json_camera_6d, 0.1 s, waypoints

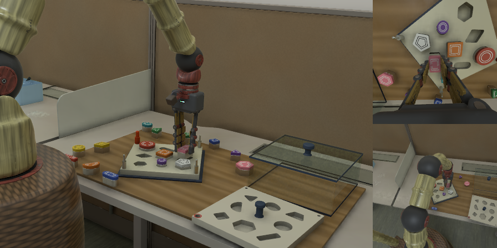R -2 70 1377, -4 95 30, -82 -20 53, 30. Base. Camera 564, 4 -95 -31
{"arm": {"position": [-0.002, 0.070, 1.377], "rotation": [-0.567, 0.229, -0.791, -0.822, -0.205, 0.531], "gripper": 0.030}, "base": [0.000, 0.000, 0.000]}

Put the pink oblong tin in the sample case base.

{"arm": {"position": [-0.003, 0.080, 1.380], "rotation": [-0.568, 0.228, -0.791, -0.822, -0.205, 0.531], "gripper": 0.023}, "base": [0.001, -0.001, 0.000]}
